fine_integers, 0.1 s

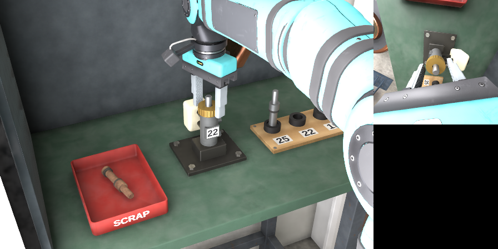R 672 86 954, 0 0 -100, 84 54 0, 55. Camera -114 244 1453, 82 -11 -56, -16 -99 -3
67184,8617,95350,-15020,-27538,-23,5531

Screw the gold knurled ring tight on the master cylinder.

67091,8583,95331,-5638,-30846,9,5530
